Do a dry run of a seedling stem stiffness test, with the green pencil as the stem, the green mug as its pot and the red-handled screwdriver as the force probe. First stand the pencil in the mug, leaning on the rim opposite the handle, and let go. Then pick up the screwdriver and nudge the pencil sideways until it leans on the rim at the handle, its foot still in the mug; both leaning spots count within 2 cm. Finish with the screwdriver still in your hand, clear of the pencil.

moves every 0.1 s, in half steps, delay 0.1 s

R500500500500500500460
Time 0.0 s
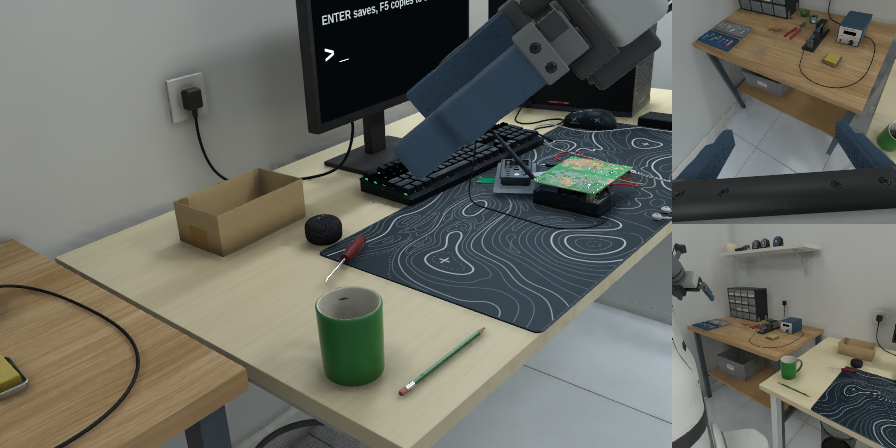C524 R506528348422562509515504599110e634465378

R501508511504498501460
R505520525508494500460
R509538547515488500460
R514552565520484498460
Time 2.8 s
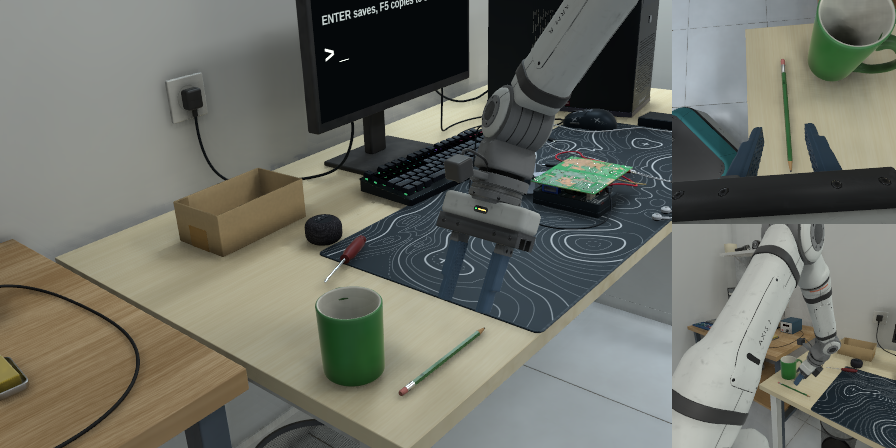C524 R528615444466587464427500568044e593490426

R499500502
hold
R500498500500500500500
hold
R500504500500500500489
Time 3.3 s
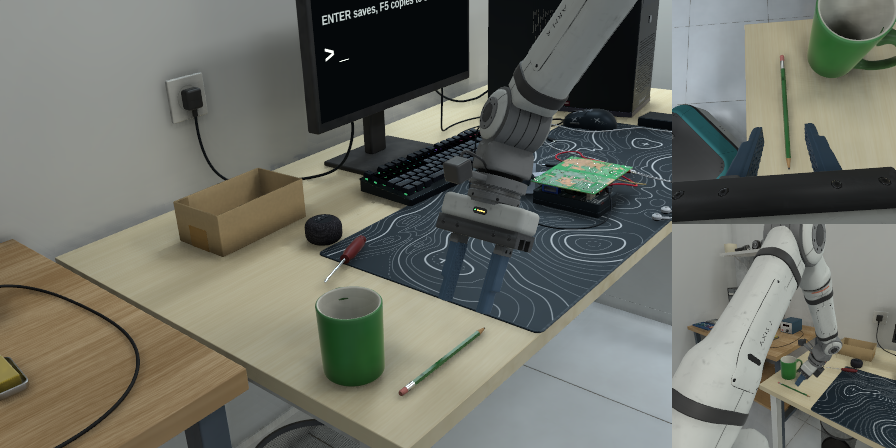C524 R529615445467587464427500568044e592491427

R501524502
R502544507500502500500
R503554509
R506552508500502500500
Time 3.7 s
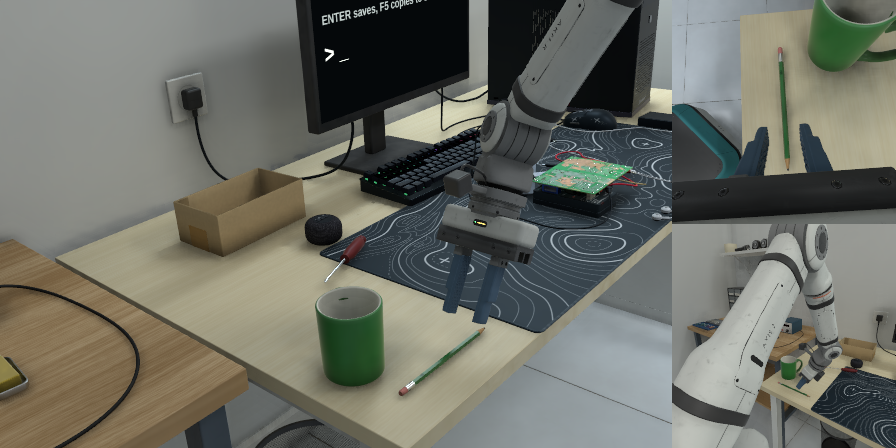C524 R529621446467587464427500568033e591494429

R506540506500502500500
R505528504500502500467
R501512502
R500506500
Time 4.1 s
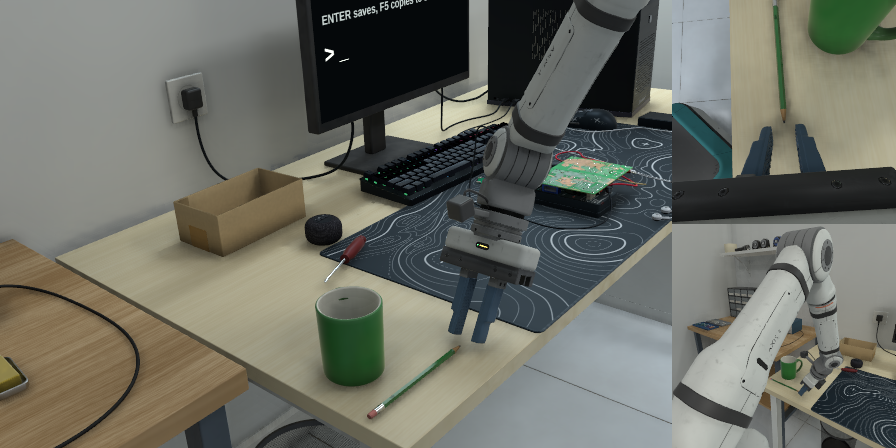C524 R530628447466587465428500569020e588499433

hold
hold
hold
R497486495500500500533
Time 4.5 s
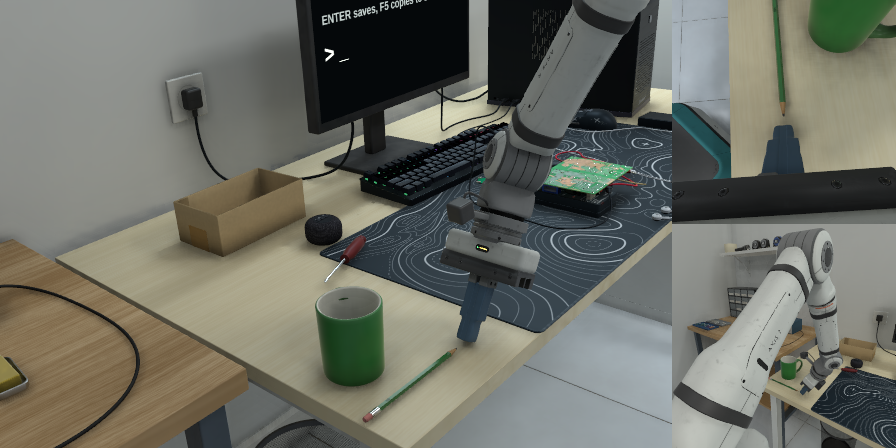C524 R530629447466587465428500569000e587499433

R490474491
R477470478
R464478466
R458490458
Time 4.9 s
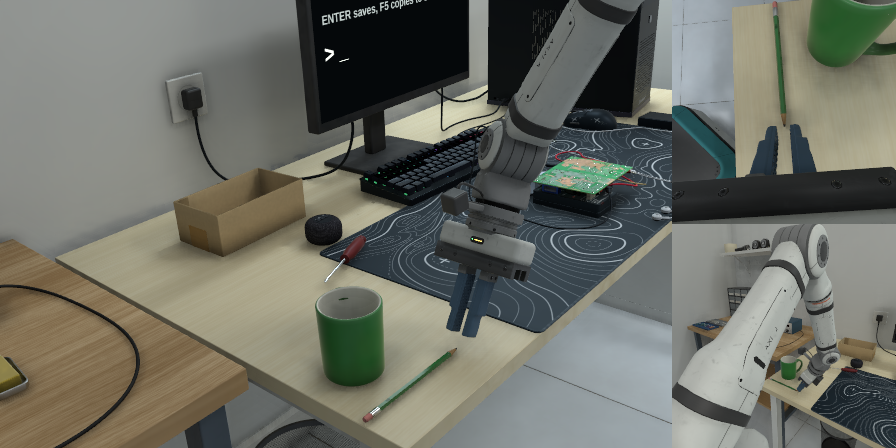C524 R528625445466587465428500569013e588497431

R460502461
R471514472499500502500
R482520484
R492520493
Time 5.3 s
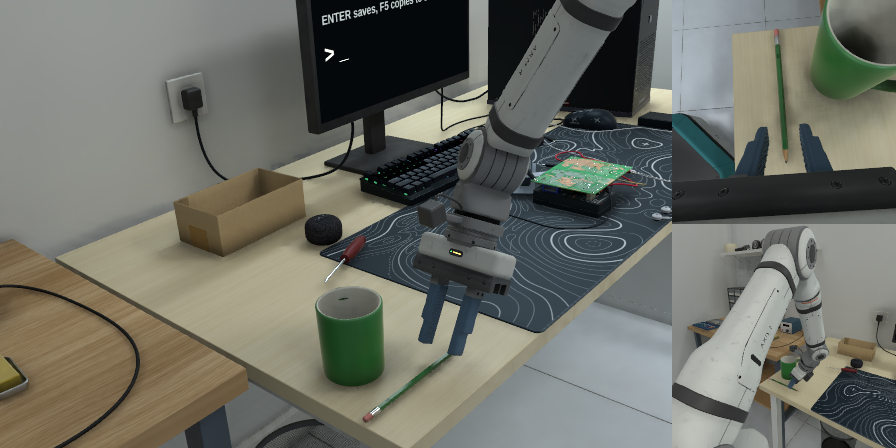C524 R520625437466587465428500569033e584498426

R497516497500500500467
R500512500
R500506500
hold
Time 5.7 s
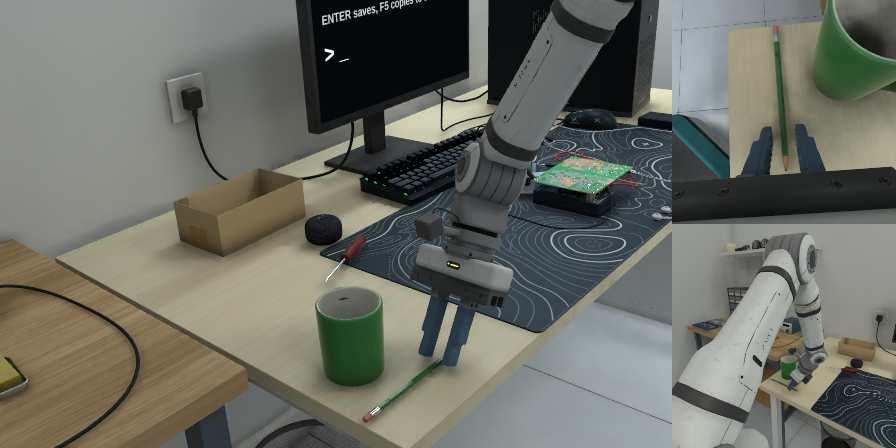C524 R519628436466587465428500569024e582500427

hold
hold
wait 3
R500478500
R500452500
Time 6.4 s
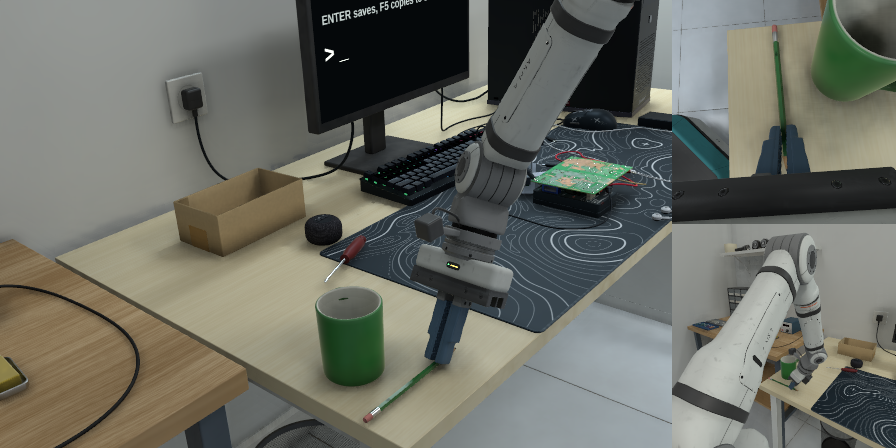C524 R519628436466587465428500569005e581500427

R500420500
R500404500499502502500
R499400502501508504500
R498412501501516509500
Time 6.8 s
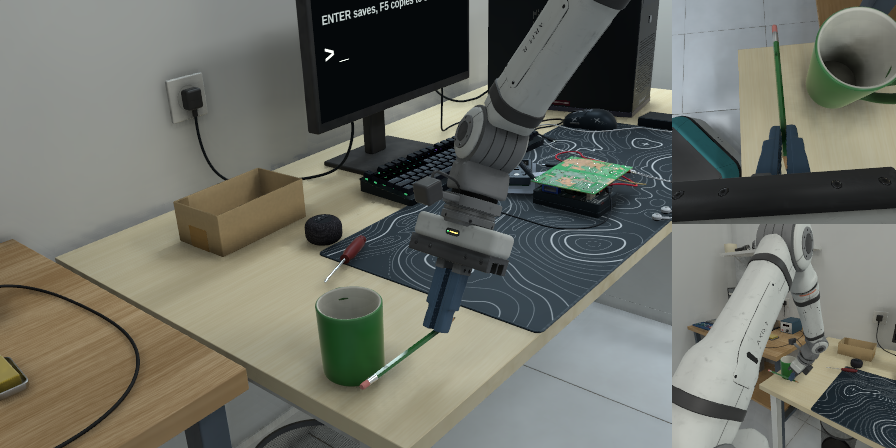C524 R519615437465587465428499570005e588492423

R495432503500526513500
R494448505498534514500
R494458505498538514500
R494462505498540514500
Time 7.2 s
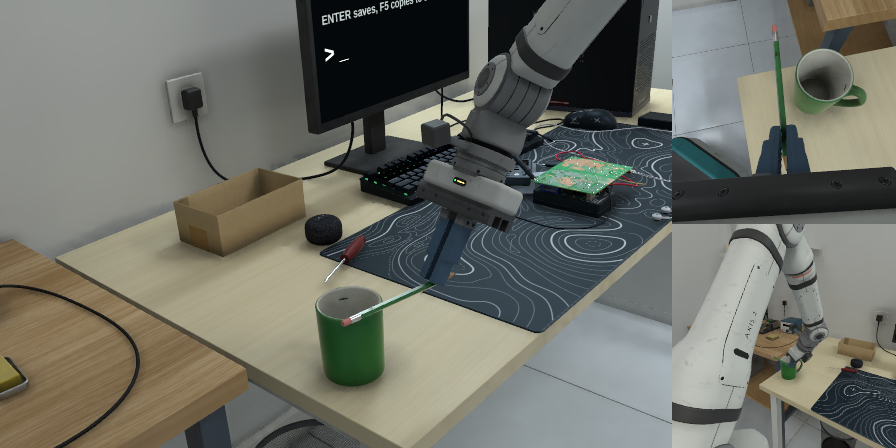C524 R518601437455585471438495579005e597483417

R497464503498540512500
R496464505499540510500
R496464505499540510500
R496462505499540510500
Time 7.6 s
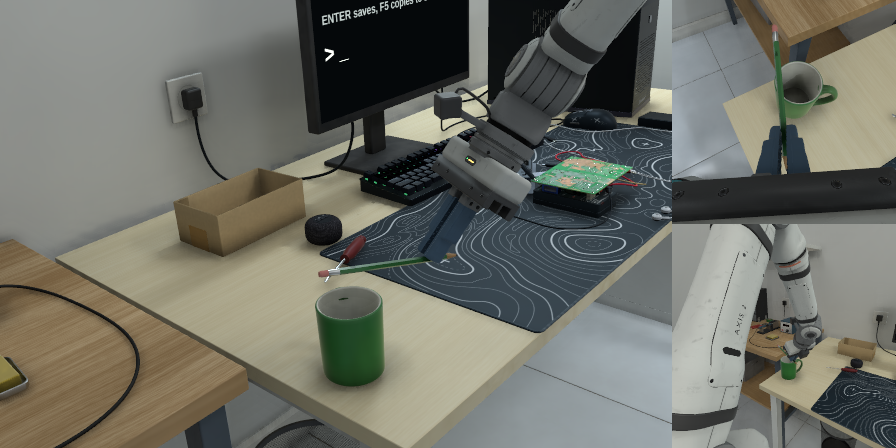C524 R517592438440579486466491594005e604477411

R496460505499540510500
R496460505497542510500
R497460503496542507500
R497460503496540507500
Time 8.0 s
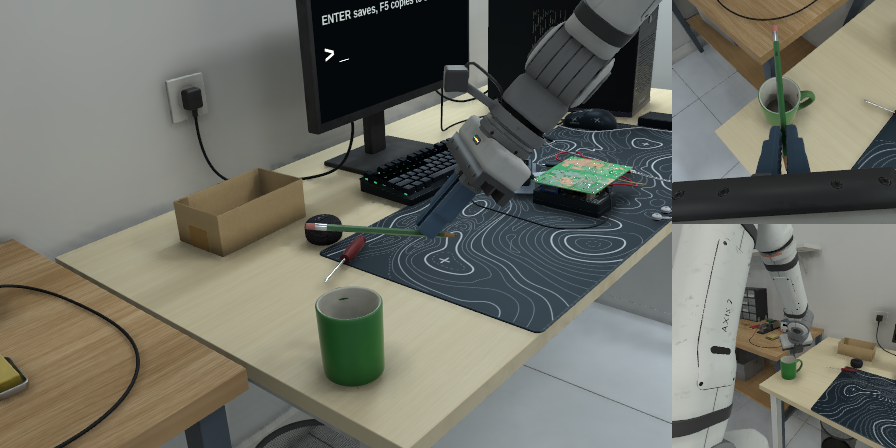C524 R516585439433575503495491599005e609473404

R497458503494540506500
R497460503492540506500
R495458503489540507500
R494458500488540507500
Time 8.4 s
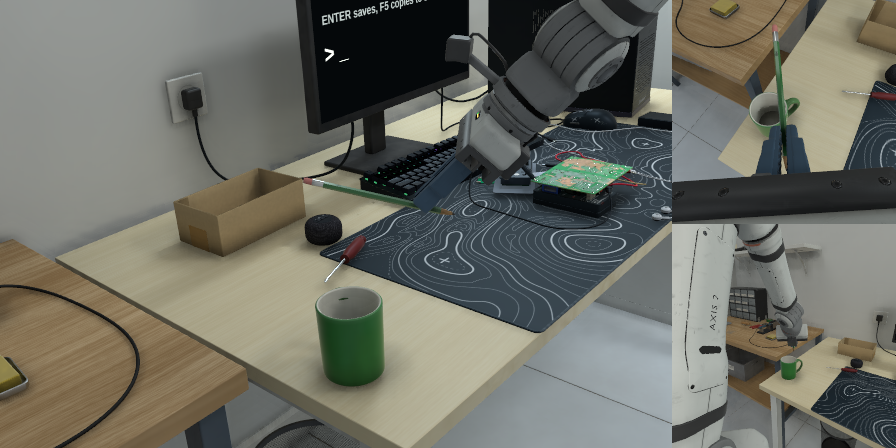C524 R516578440433572517520496598005e615470398

R494458498486540506500
R495460496484538505500
R494462494480536504500
R491464495478534504500
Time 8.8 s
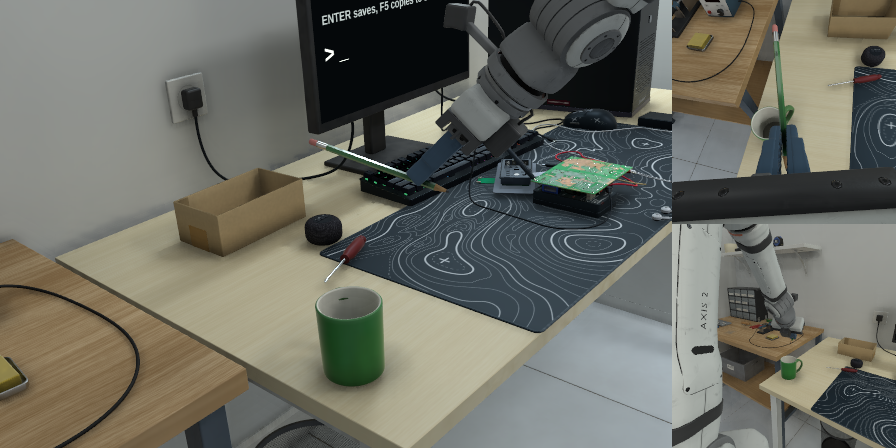C524 R515569440436571529546506589005e618468394

R488466490476532503500
R488468490474532504500
R486470485472532504500
R484474485470530503500
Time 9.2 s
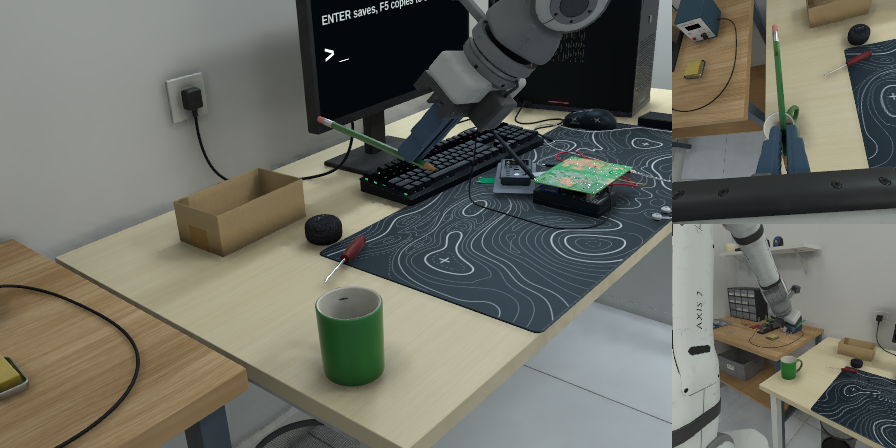C524 R513561438442575532567522571005e620467392

R481476482468526503500
R479480481466524502500
R475488478465522500500
R476496476465520500500
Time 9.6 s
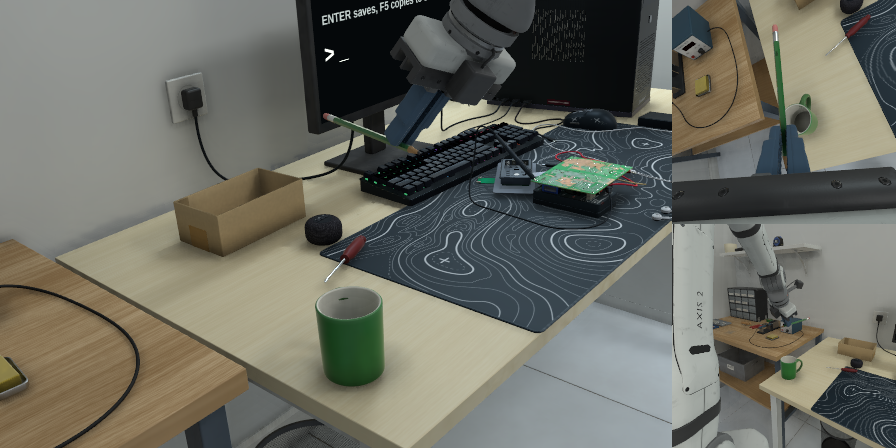C524 R509557435446580527577535553005e619468392

R476506476463520499500
R480512477461518497500
R481520480462518495500
R484522483462516495500
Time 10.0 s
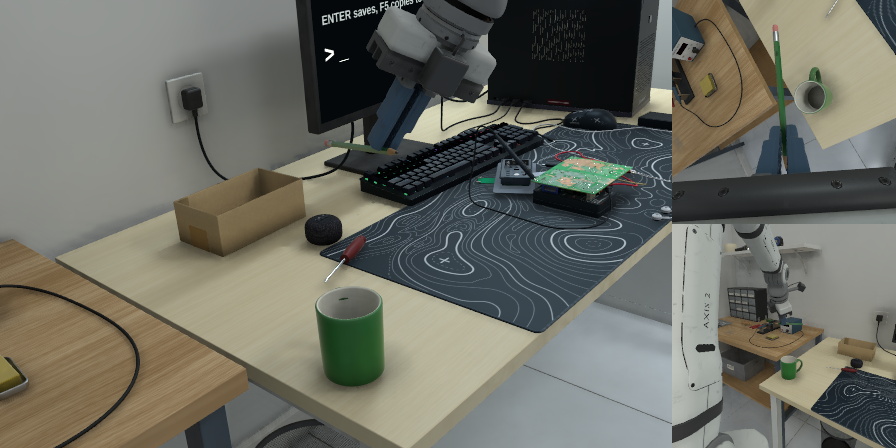C524 R504557430450586511585546527005e614470394

R488524484462516495500
R488524484462516495500
R490526484462516495500
R490524484461516497500
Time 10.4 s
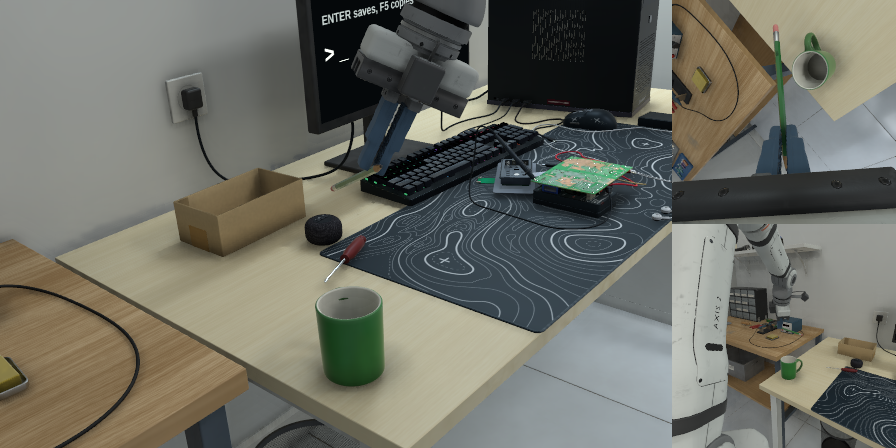C524 R502562426454589493589546505005e607472398

R491524487461514497500
R491522487461514497500
R493522488459514496500
R493522488459514496500
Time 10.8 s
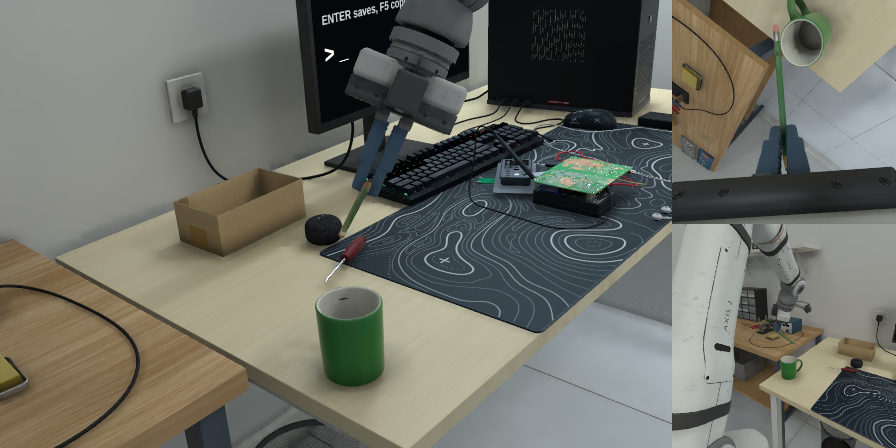C524 R500567423455586474589542483005e602476403

R493520489461514497500
R492518491467512498500
R495510494479508500500
hold
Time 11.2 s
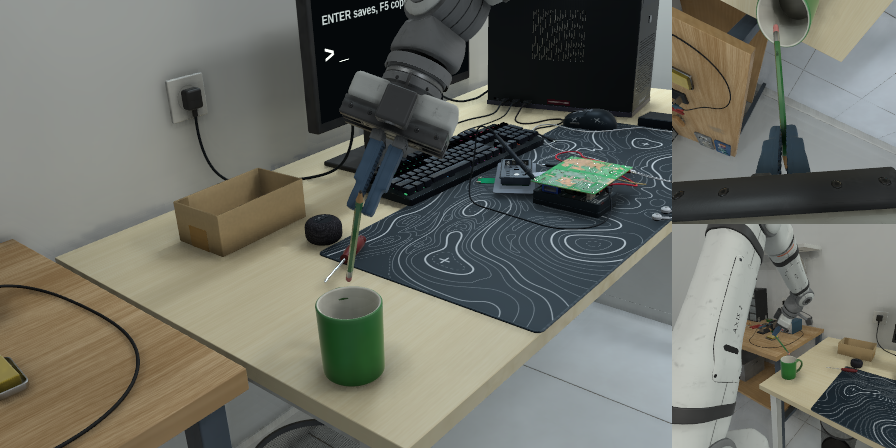C524 R498571421454578457588533465005e597480408

hold
hold
hold
R501522504
R499544510
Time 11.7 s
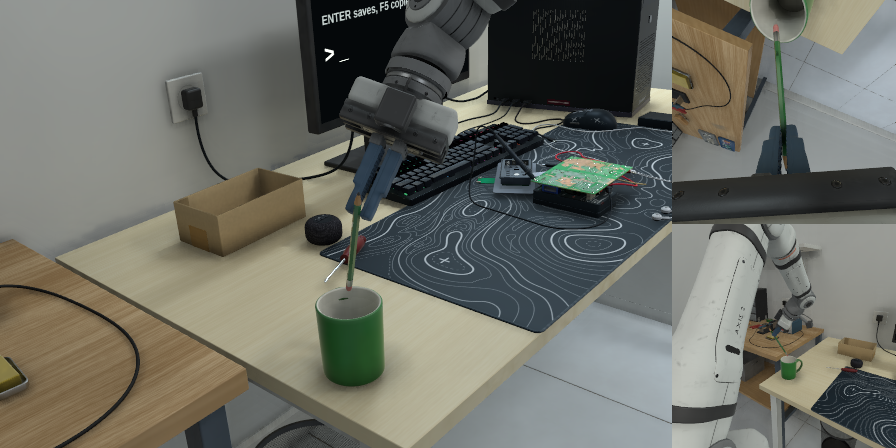C524 R498572421453576455587532462005e596480409

R495570517
R494580519
R496584520
R497576518
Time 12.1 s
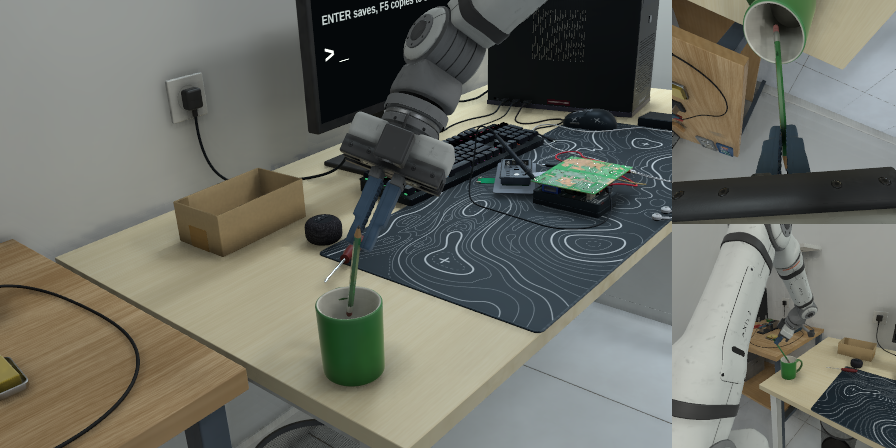C524 R497582423453576455587531463005e591485413

R496556513
R498536508
R499520504
R499512502500500500539
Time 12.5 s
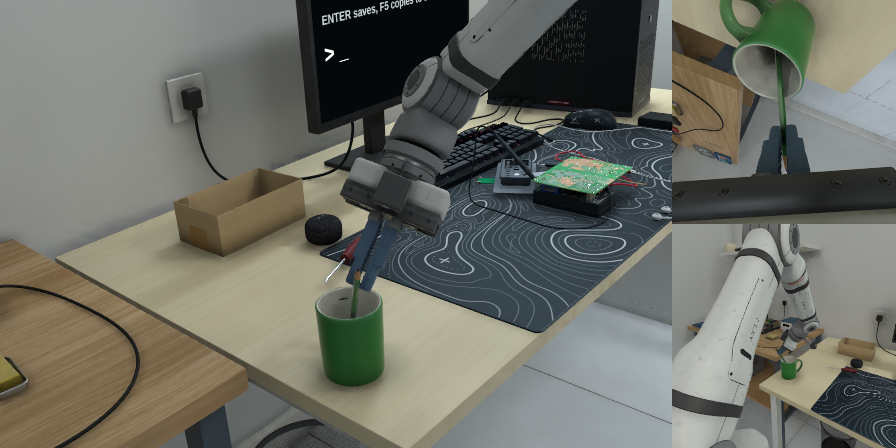C524 R496596427453576455587531463005e585491417

R499506502
hold
hold
hold
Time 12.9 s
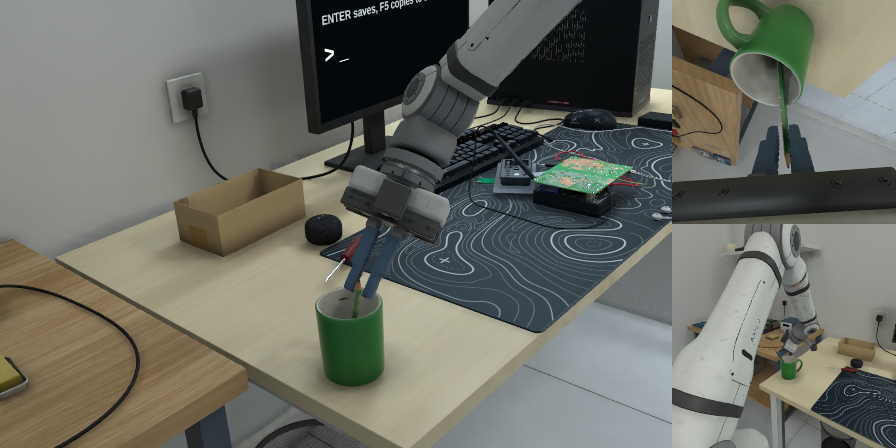C524 R496598427453576455587532463015e584492418

R500500500
hold
hold
hold
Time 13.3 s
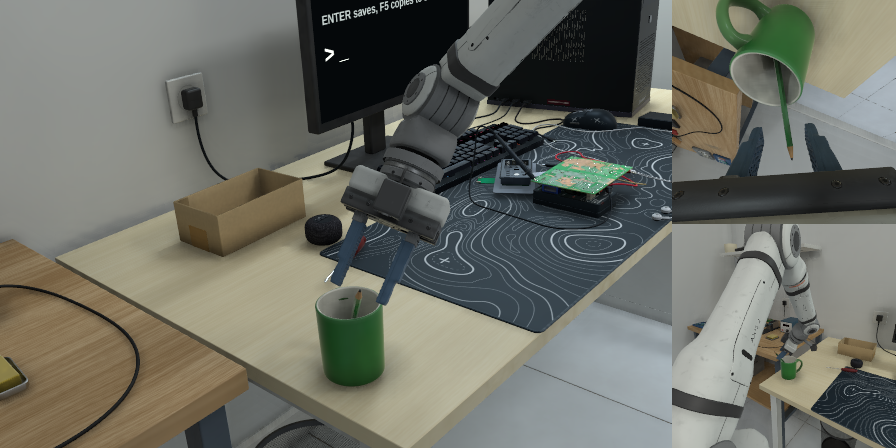C524 R496598427453576455587531463044e584492418

hold
R509486513
R518474531
R521472563507502496500
R515486588516504490500
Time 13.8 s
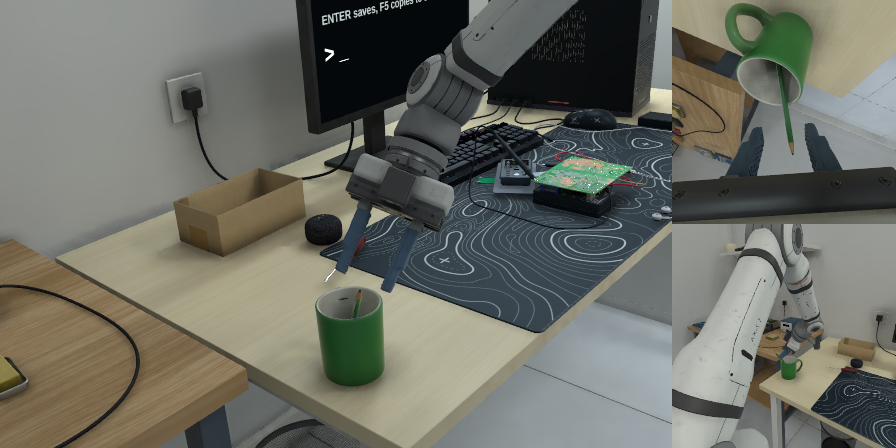C524 R499595431453576455587531463044e586491419

R508502605524506484500
R504514610529508482500
R499520613534510479500
R495526611534510479500
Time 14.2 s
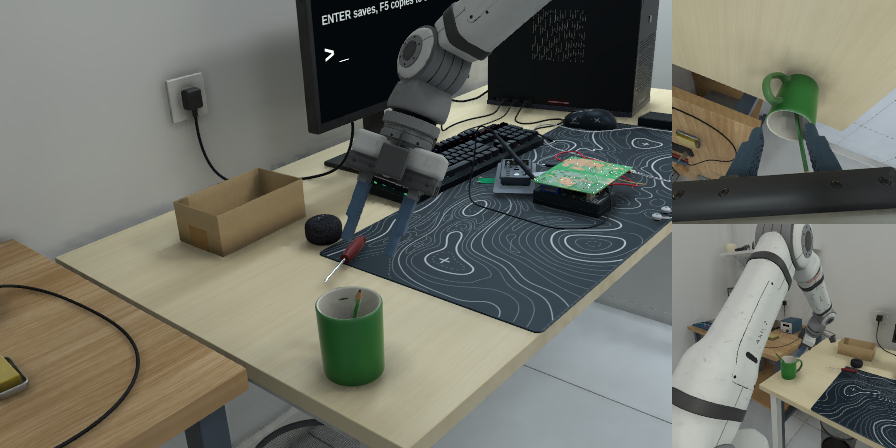C524 R500595452460587471589528464044e587493423

R493528611536510478500
R493528611536510478500
R493526611536510479500
R493528611534510479500
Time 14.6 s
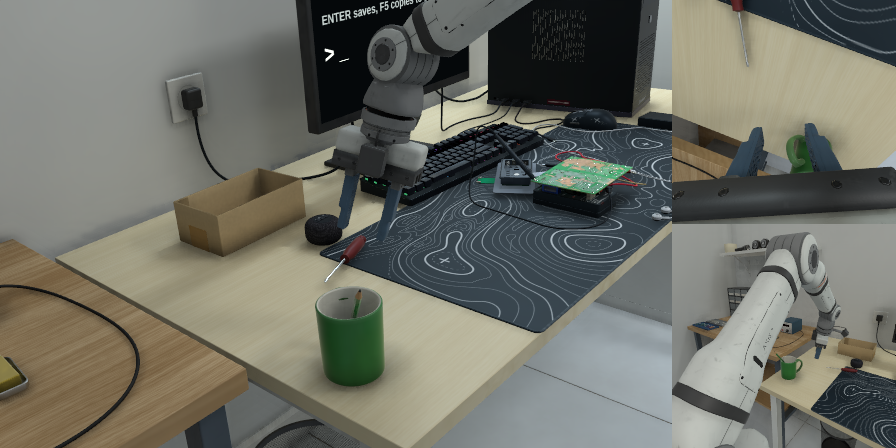C524 R499600474473596495590523464044e582500428

R493530611536510479500
R494530609536510478500
R495532607536510478500
R495536605536510479500
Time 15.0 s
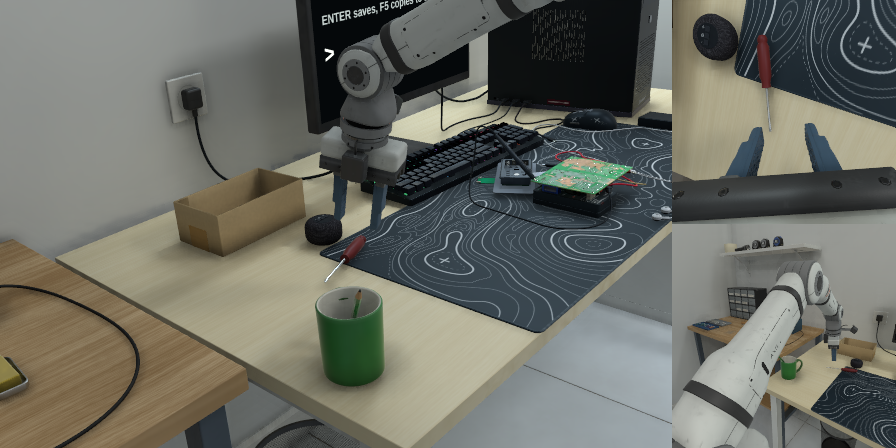C524 R498606496488598519591518463044e575512433

R495544593533510481500
R496546576531508482500
R497544549523506486500
R499536525516504490500
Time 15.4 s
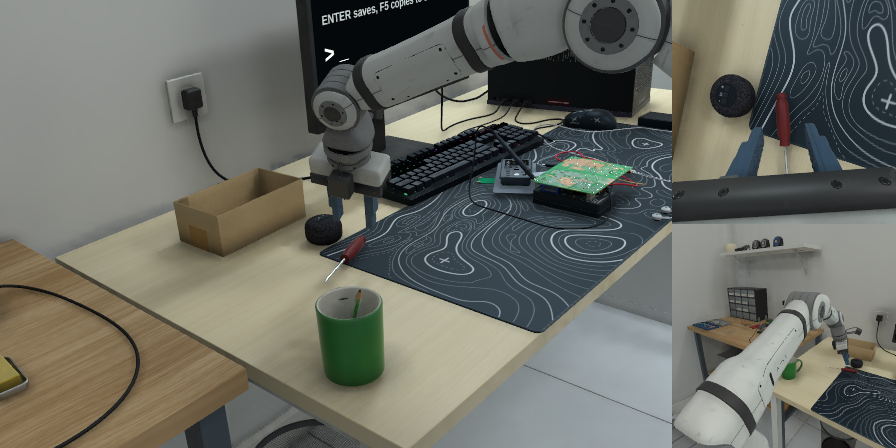C524 R497614514502592539591515461044e568530438

R500520506510502495500
hold
hold
hold
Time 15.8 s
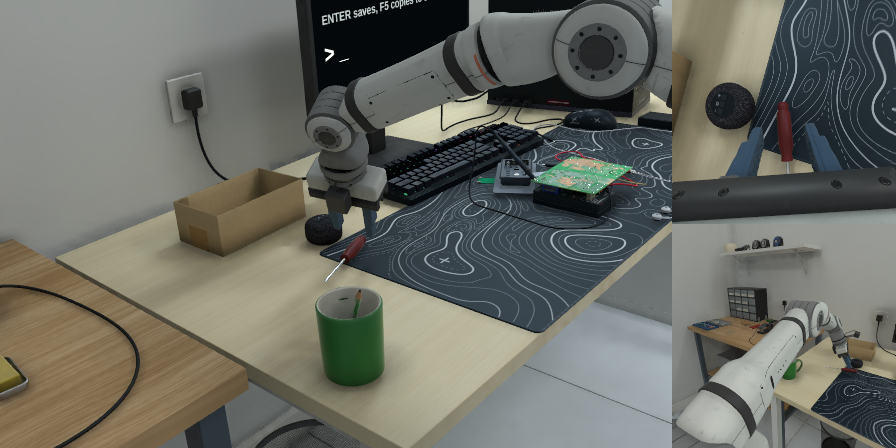C524 R497618516506590544591514460044e566537438

hold
R500518506500500500487
R500532513
R500540515
R500530513
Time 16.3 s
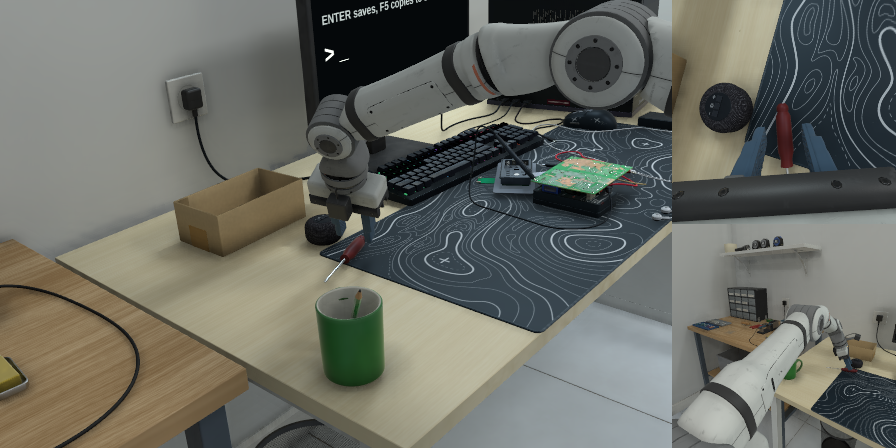C524 R497622517506590544591514460033e565540439

R501522509
R500516506
R499510504
R499504502
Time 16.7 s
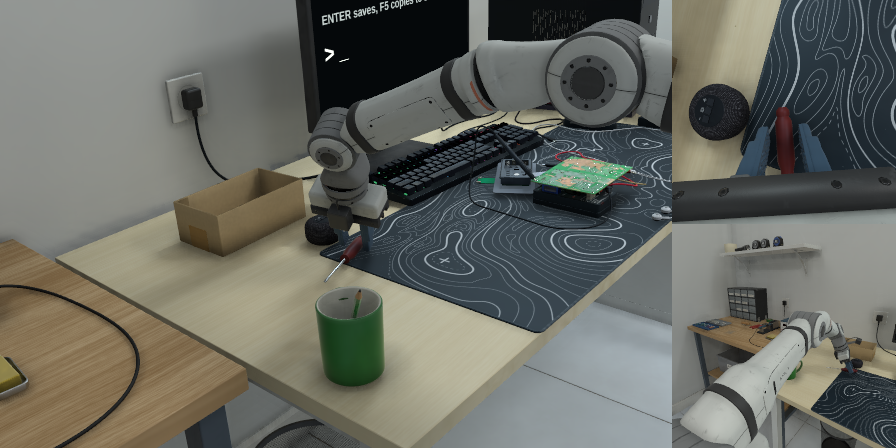C524 R497627519506590544591514460031e565545440

hold
hold
R500500500500500500469
hold
hold
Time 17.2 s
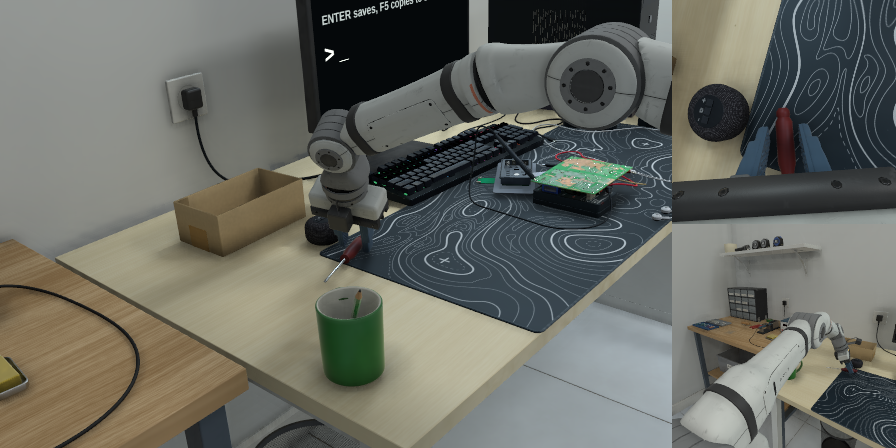C524 R497627519506590544591514460031e565546441

hold
hold
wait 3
R501478498
R499456498502500501500
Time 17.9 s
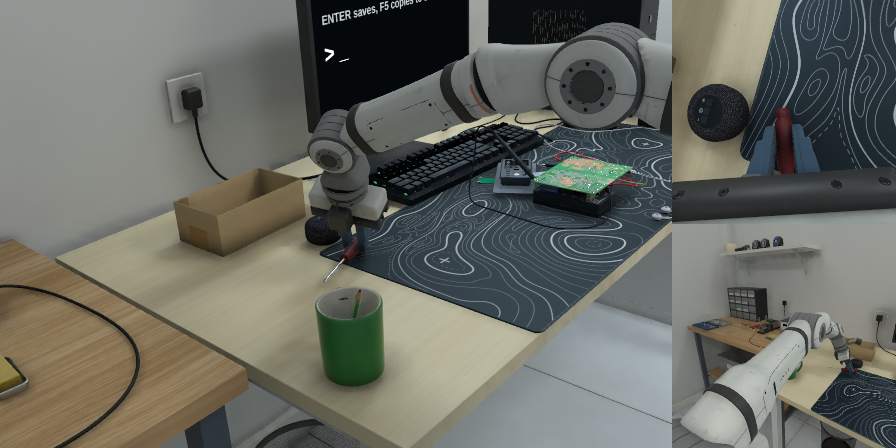C524 R497627519506590544591514460017e565546441

R493428489510494503500
R486418477516490503500
R475416459522482503500
R468428446527476502500
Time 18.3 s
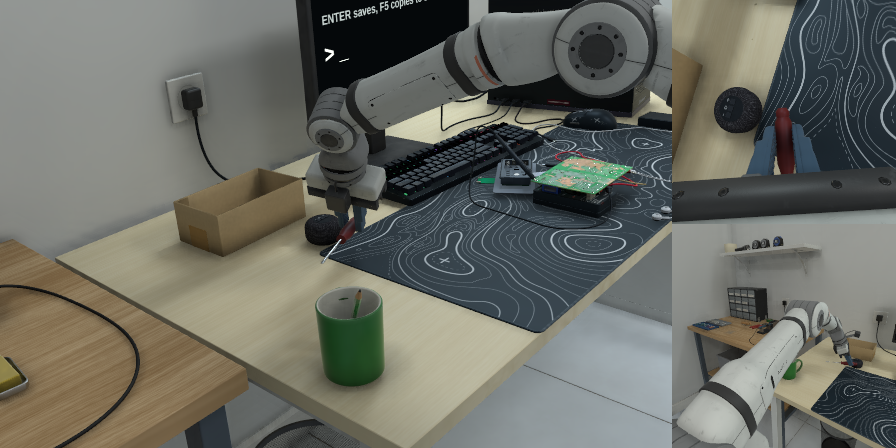C524 R495615517503587549592517464017e566534437

R462444438527472502500
R460454433524470505500
R456464430519468506500
R456470426517464507500
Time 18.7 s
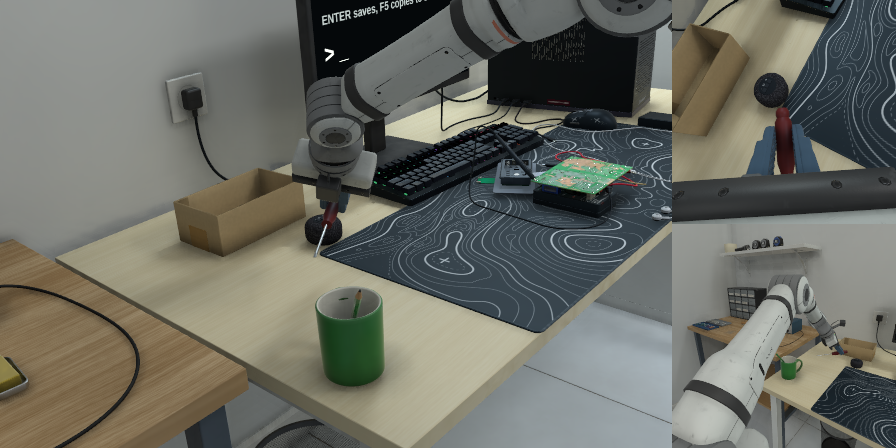C524 R488603505491577563596524485017e567518426

R454474423512464508500
R453478421509464511500
R453478421507462511500
R453480421505462510500
